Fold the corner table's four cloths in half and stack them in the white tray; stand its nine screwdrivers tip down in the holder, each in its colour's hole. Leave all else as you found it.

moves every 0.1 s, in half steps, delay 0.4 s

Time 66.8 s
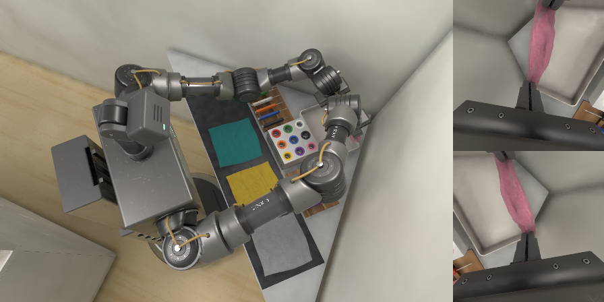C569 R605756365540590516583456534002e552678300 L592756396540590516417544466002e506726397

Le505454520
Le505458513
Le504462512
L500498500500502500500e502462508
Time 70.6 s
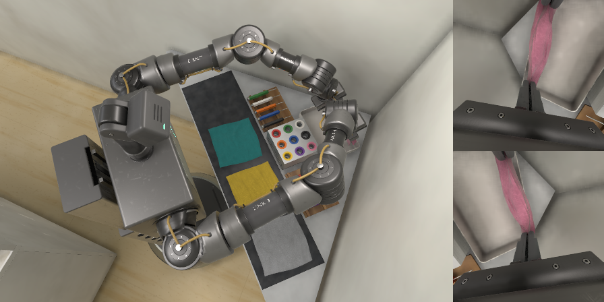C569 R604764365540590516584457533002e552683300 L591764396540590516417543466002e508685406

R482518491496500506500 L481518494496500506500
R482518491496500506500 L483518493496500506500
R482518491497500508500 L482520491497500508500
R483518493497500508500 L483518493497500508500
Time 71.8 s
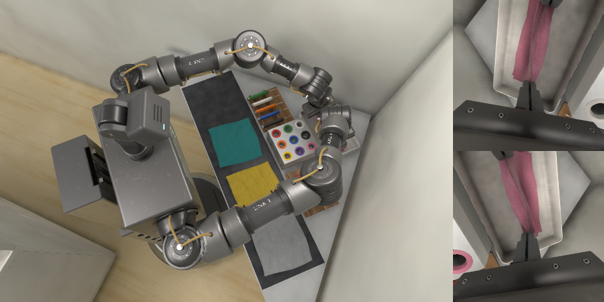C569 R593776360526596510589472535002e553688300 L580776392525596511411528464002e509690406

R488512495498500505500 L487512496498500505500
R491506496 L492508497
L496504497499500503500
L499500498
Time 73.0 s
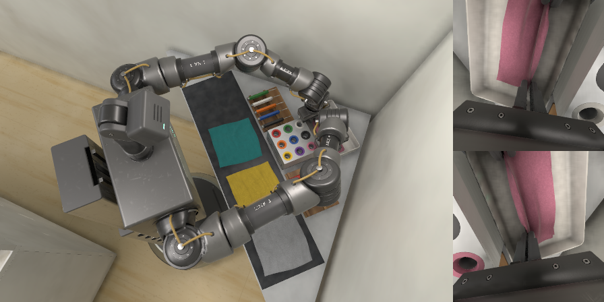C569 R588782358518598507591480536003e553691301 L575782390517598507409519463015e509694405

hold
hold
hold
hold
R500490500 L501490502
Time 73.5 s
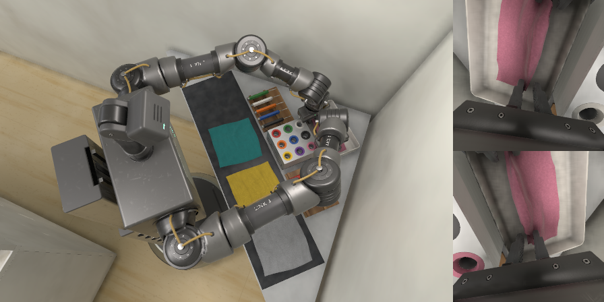C569 R588782358518598507591480536020e553691301 L575782389517598507409519463020e509694405

R501478502 L501478502
R501466502 L500466500
R500458500 L501458497
R497454499 L499454498
R497454499 L496452497
R495454498 L494454496
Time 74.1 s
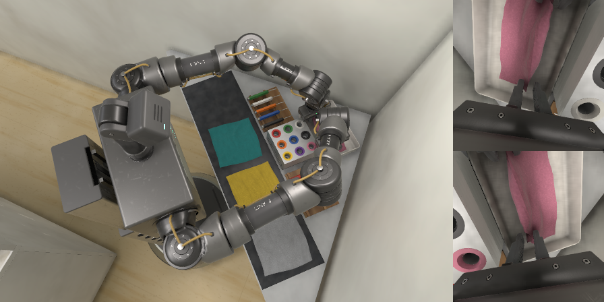C569 R588779358518598507591480536020e553690300 L575779390517598507409519463020e509692405

R494454496 L492454497e491460509
R492454497 L492456497
R492454497 L492456497
R492464497 L494462496
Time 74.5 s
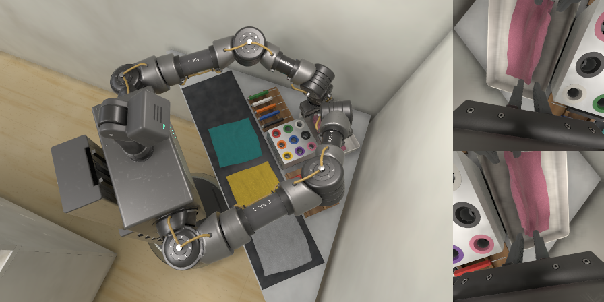C569 R588769358518598507591480536020e553684299 L575769389517598507409519463020e508686406

R496476497 L496474497
R499488498 L500486500
hold
hold
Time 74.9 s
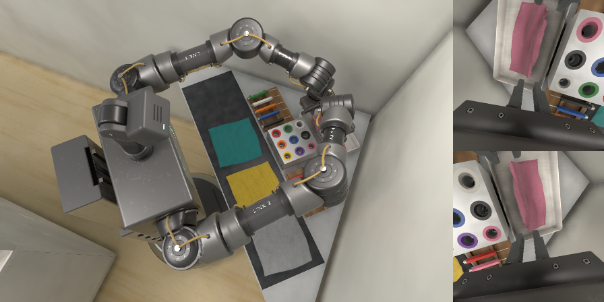C569 R586760358518598507591480536020e553678298 L573760389517598507409519463020e507679407

hold
R484498495499502503520e499488494 L486500494500502500520e496490509
R464498487499504503500e500478487 L470500486499506503500e490480516
R444498477498506505500e503474474 L453498479498508505500e487478522
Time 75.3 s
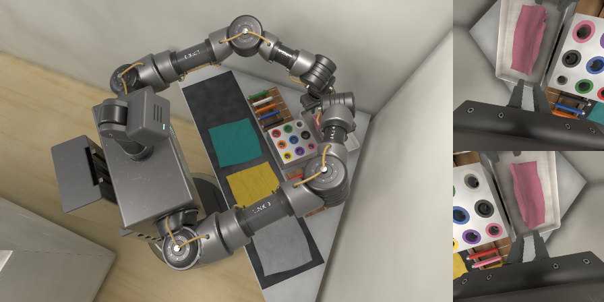C569 R586758357518598507591480536020e552676297 L573758388517598507409519463020e506677407

R430500468499510507500e506478468 L441498472498510505500e487484527
R425498466499510507500e504474469 L436500470498510505500e487482527
R423500467497510508500e503476474 L436500470497510508500e487474518
R423500467498510510500e504484476 L436500470497510508500e488474513
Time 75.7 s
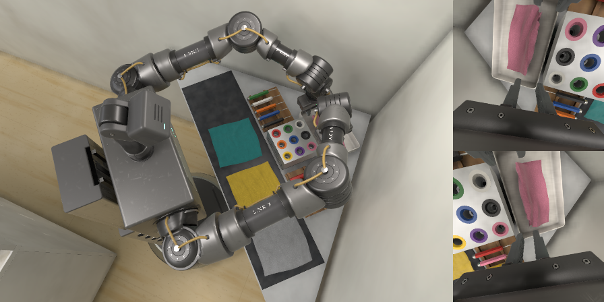C569 R581758355517598506592482535020e552673295 L569758387516598507408517465038e505675408

R423500467498512510500e504492478 L434500471497510508500
R425500466497510508500e498480483 L436498470497512508500
R422500465497510508500e495476487 L436500470497512508500
R422498465497510508500e498484487 L434500471497510508500
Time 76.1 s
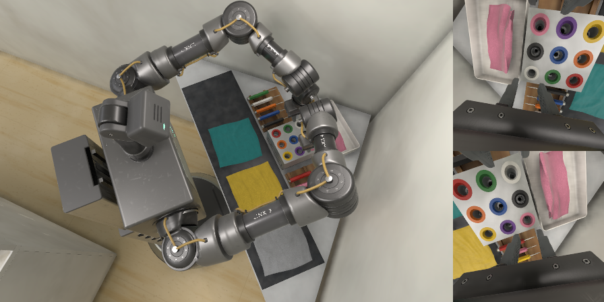C569 R565757349512599504595487528040e553668289 L556758380512599504405513472040e503670413

R421500468498512510500e501494488 L433500469497510508500
R424500469498510510500 L436500470499512507500
R426500468498510510500 L438500471499512507500
R437500473497508508500 L450500476499508507500
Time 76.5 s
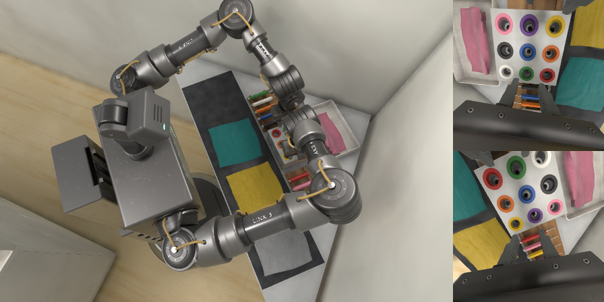C569 R549757341507600502598493521040e553664285 L542758374507600502402508480040e500668416

R455500482498506505500 L464500482498506505500
R476500492 L480500492
R492500497
L500500500
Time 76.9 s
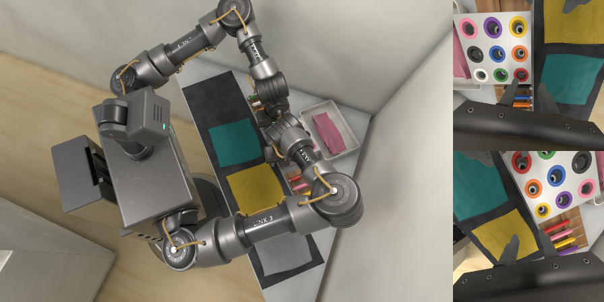C569 R533757335501600501599499513040e554664283 L529758368503600501401503487040e500667418

hold
B500500501
B500500510
B500500526
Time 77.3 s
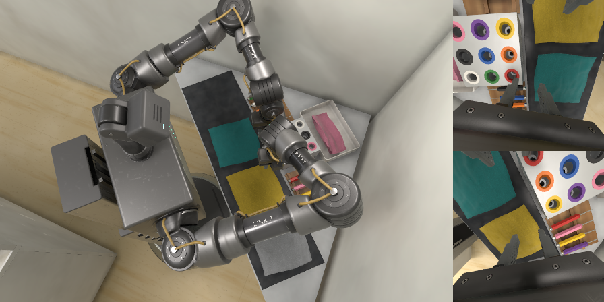C569 R529757333500600500599500511040e554664283 L525758366501600500401501489040e500667418

L499500503 B500500544
R498500505 L496500506 B500500557
B500500564
R497498504 B500500565
B500500560
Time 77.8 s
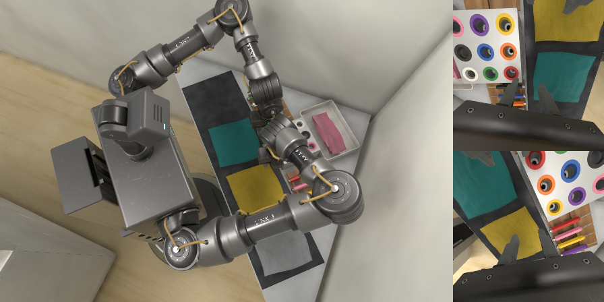C569 R529757336499600500599500515040e555664287 L524758369501600500401501486040e496667420

B500500549
R501500497 B500500533
R503500496 B500500515
R504500496 L503500496
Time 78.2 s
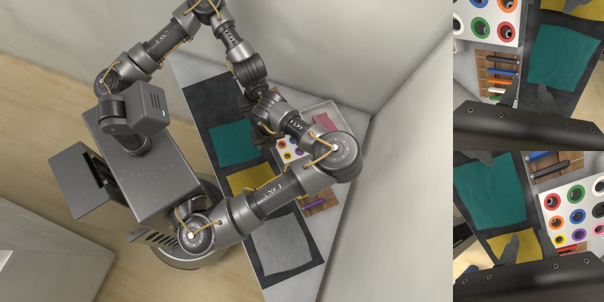C569 R522757355500600500595501532040e557664310 L512758386501600500405501469040e476667431

hold
R501500497
hold
hold
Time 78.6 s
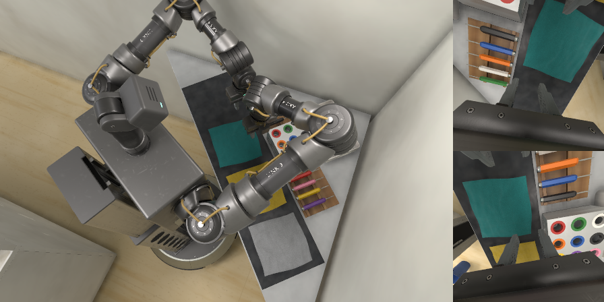C569 R517757365500600500591500542040e557664324 L503758395501600500409501459040e463667436

hold
hold
R491506491500502500500 L494504492500502500500
R481512485500504500500 L484512486500504500500
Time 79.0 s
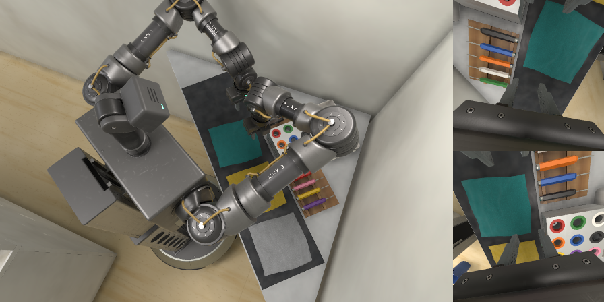C569 R518757364500600500591500542040e557664324 L504758394501600500409501459040e464667435

R468518476500506500500 L476518479500506500500
R460524469500508500500 L470522472500508500500
R458528465500510500500 L467524470500510500500
R458528465500510500500 L469526469499510503500
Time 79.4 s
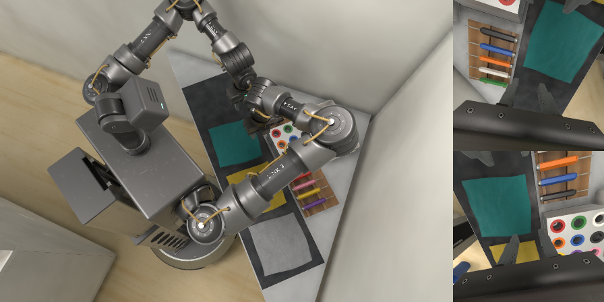C569 R517758363500600500591500541040e557664324 L504758394501600500409501459040e464667435

R459530467500510500500 L470530471499510503500
R463532471500508500500 L471532474500508500500
R474536480500506500500 L479536481500504500500
R485538488 L488538490
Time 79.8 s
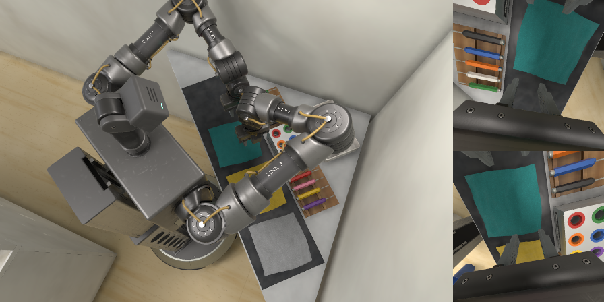C569 R510762358500600500593500536040e556668327 L498762389501600500407501465040e465670435

R493538495e496532515 L496540496
R499538498e499530512 L499538498
R500532500 L500532500
R500524500 L501522502
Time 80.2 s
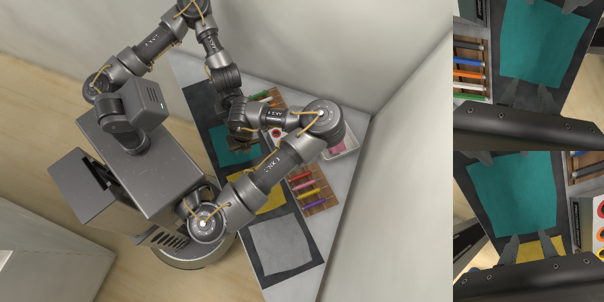C569 R502769352500600500595500530040e554673333 L492769383500600500405500470040e468675433

R500512500 L500512500
hold
hold
hold
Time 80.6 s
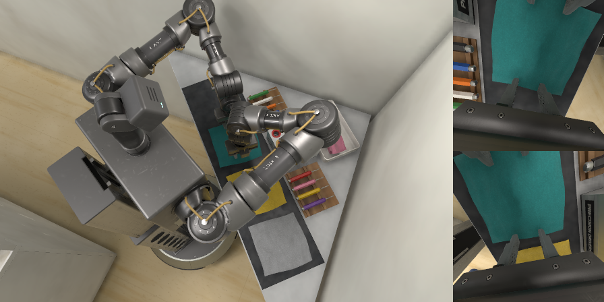C569 R502777351500600500595500530040e553680336 L492777383500600500405500470040e470682433

R500506500 L498504501
R500512500 L498510501
R498518501 L500518500
R498522501 L500522500
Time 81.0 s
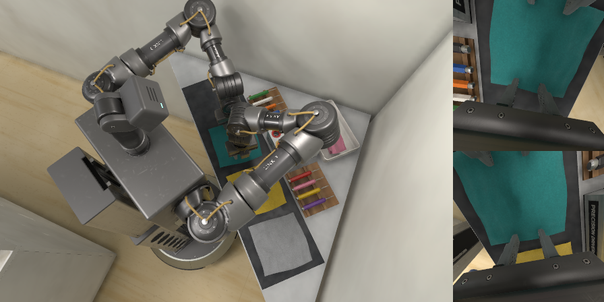C569 R502779351500600500595500530040e553682336 L492779383500600500405500470040e470683433

R500520500 L500520500
R500514500 L500514500
R500510500 L500510500
R500508500 L499508498
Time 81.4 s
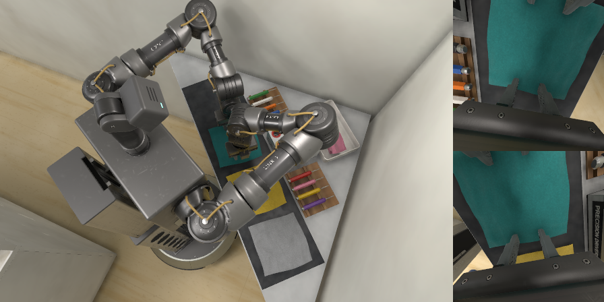C569 R501782351500600500595500530040e553684337 L491781383500600500405500470040e471685433

R500506500 L499506498
R500504500 L500504500
hold
L500504500
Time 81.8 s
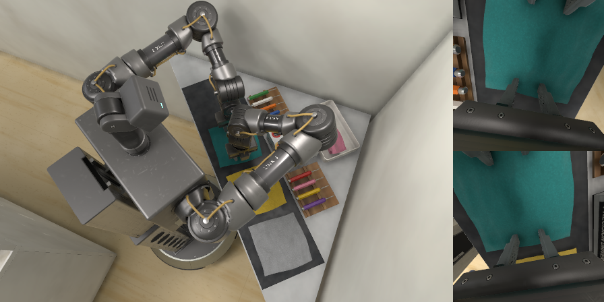C569 R502785351500600500595500530040e553687337 L491784383500600500405500470040e471688433

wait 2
R500504500500500500497 L500504500500500500497
L500504500500500500508
hold
L500504500500502500497
R500504500500500500497
hold
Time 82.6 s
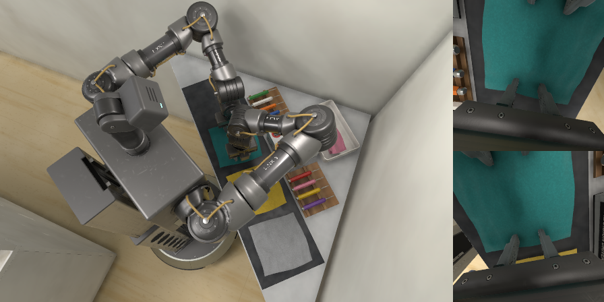C569 R501785351500600500595500530040e554688337 L491785383500600500405500470040e471688433

R500504500502500499497
L500504500500500500497
R503504501500500500497 Le500498500
L500504500498500501497
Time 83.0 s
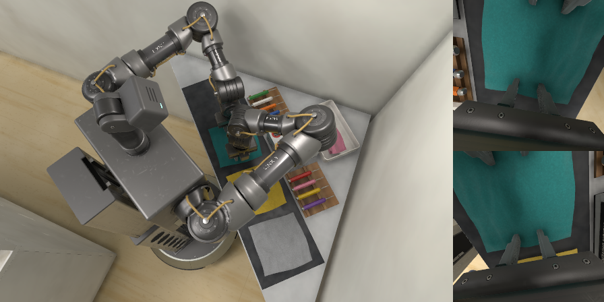C569 R501785351500600500595500530035e553688337 L491785383500600500404500470035e471688433

R503504501500500500497
L501504502500500500497
R503504501500500500497
L498504501500500500497
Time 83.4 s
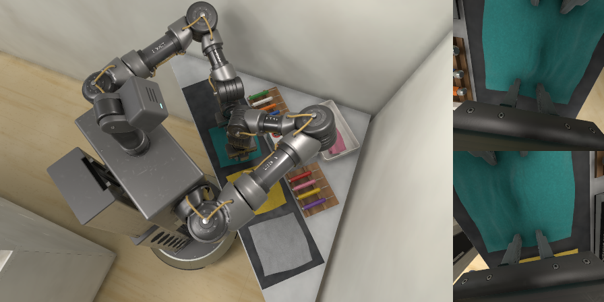C569 R501785351500600500595500530030e553688337 L491785383500600500404500470030e471688433

R500504500500500500497
L500504500500500500497
R500504500500500500497
L501504502500500500497
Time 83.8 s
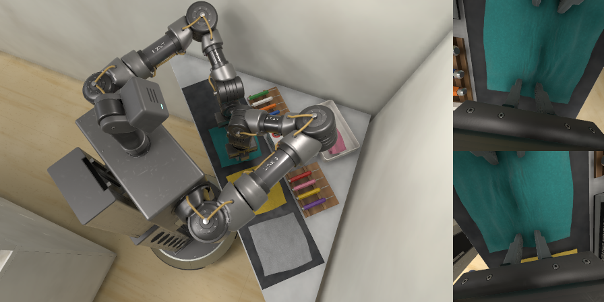C569 R501785351500600500595500530025e554688337 L491785383500600500404500470025e471688433

R500504500502500499497
L501504502500500500497
R503504501500500500497
L501504502500500500497
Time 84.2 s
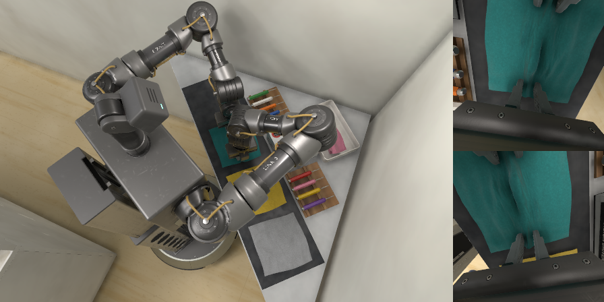C569 R501785351500600500595500530020e554688337 L491785383500600500404500470020e471688433

R503504501500500500497
L501504502500498500497
R503504501500500500497
L500504500500500500497
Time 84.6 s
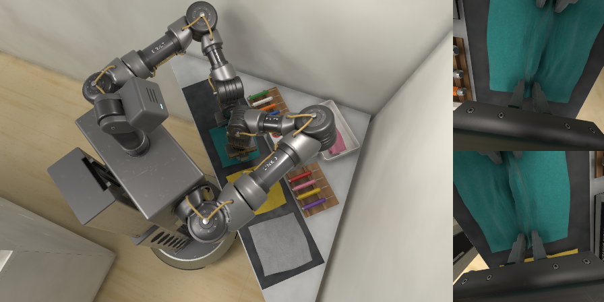C569 R501785351500600500595500530015e553688337 L491785383500600500404500470015e471688433

R502504499500500500497
L501504502500500500497
R503504501500500500497
L501504502500500500497
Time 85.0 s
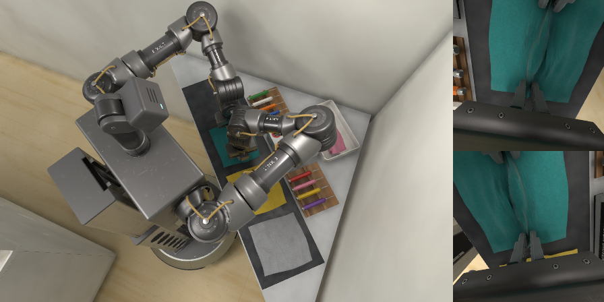C569 R501785351500600500595500531009e554688337 L491785383500600500405500470009e471688433

hold
hold
hold
R503504501501500497508
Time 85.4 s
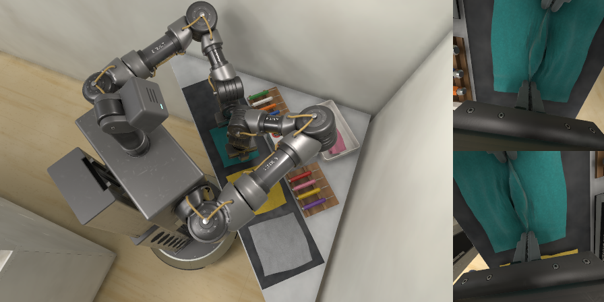C569 R501785351499600500595501531002e554688337 L491785383500600500405500470002e471688433

L501504502500500500508
hold
hold
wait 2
R503498501500500500507 L501498502501500502507
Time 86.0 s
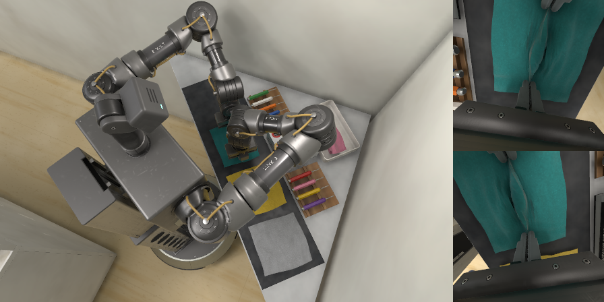C569 R501785351500600500595500531002e553688337 L491785383500600500405500470002e471688433

R503488501 L501488502
R502476499 L500476500500500500500
R499468498 L500468500
R499464498 L497464499
R500464500 L498464501
R500464500 L501464502
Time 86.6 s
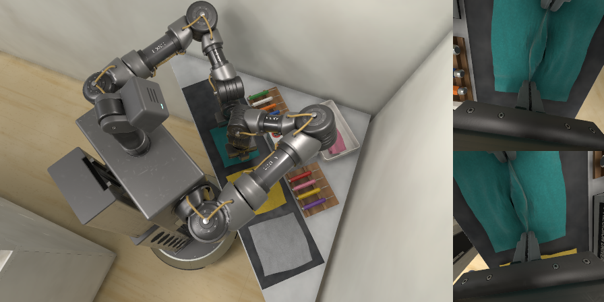C569 R501784351500600500595500531002e553687337 L491784383500600500405500470002e471687433

R500466500 L501466502
R500466500 L500466500e495466498
R501466502 L500464500
R504466504 L501464502
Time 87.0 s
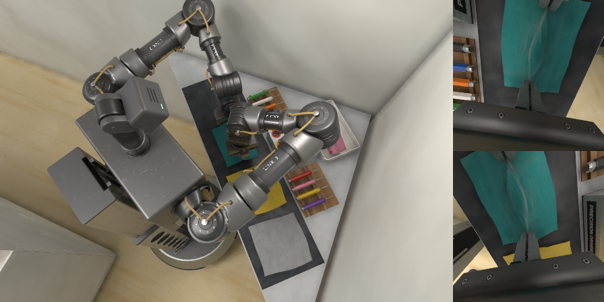C569 R501777351500600500595500531002e553680336 L491777383500600500405500470002e470681433

R507466505e501462484 L503466505
R512464510500496500500 L504466507500494500500
R516462514500490500500 L507464510500488500500
R522460521500484500500 L508460512500484500500
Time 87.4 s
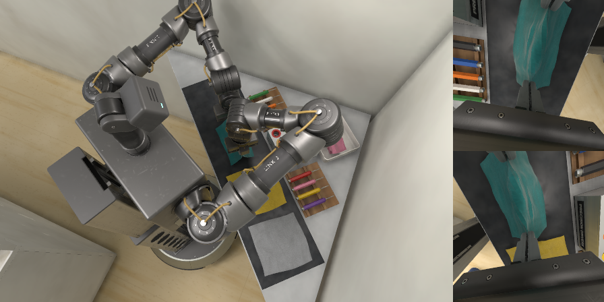C569 R502769351500600500595500531002e553673334 L491769383500600500405500470002e468675433

R527458527500480500500 L510458515500480500500
R531458531500478500500 L512458519500478500500e478454500
R531460531500478500500 L513460521500480500500e477446494
R533460530500480500500 L513458521500480500500e477454498
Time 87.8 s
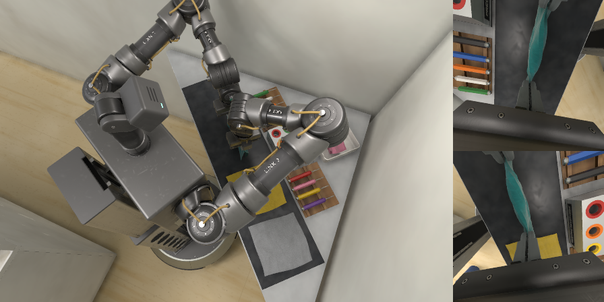C569 R504762353500600500594500534002e554666330 L492762385500600500406500466002e466669434

R534458532500480500500 L513458521500478500500e479466502
R534460532500478500500 L512460519500478500500
R533462530499480498500 L512462519500480500500
R528468524501484497500 L510468515500484500500
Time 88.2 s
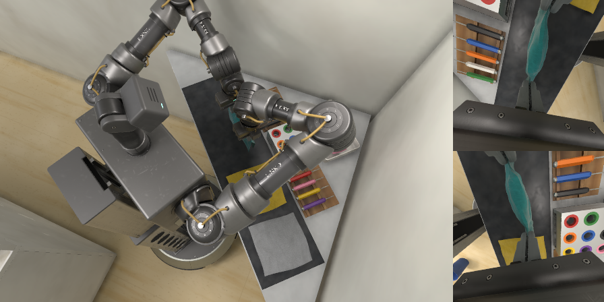C569 R510753359500600500588500548002e555660325 L495753388500600500412500453002e461660434

R519476520502488499500 L506476513500488500500
R509488509 L503486505
R504496503500498500500
L500500500
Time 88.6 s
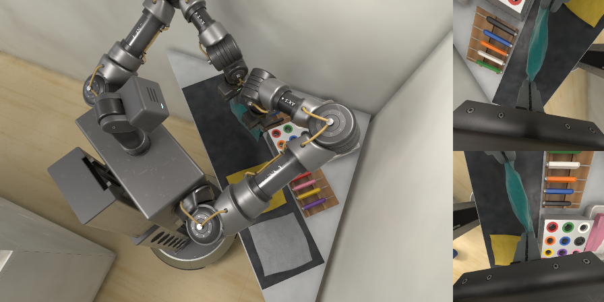C569 R517744366500600500580501560002e554655321 L497744392500600500420500440002e457654435

hold
hold
hold
L500500500 B500500496
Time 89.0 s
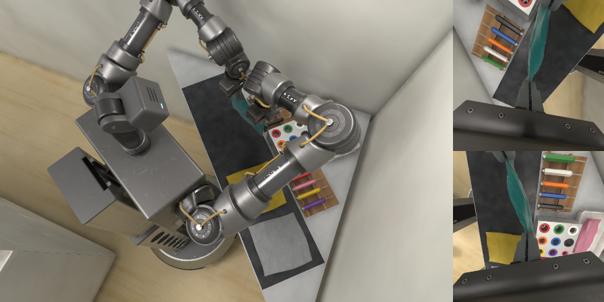C569 R520741369500600500576500565002e554653320 L498741394500600500424500436002e456652435

B500500483
B500500465
R503500496 L503500496 B500500449
R504500494 B500500438
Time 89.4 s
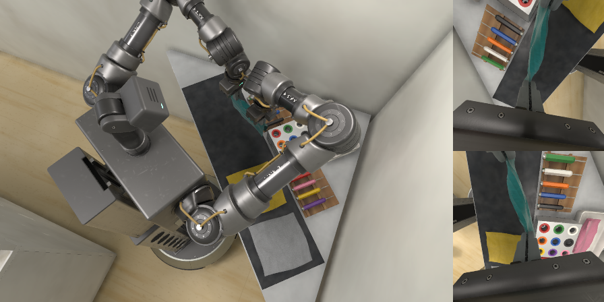C569 R520741369500600500576500565002e554653320 L498741394500600500423500436002e456652435

B500500433
L501498497 B500500436
B500500443
L498500501 B500500457
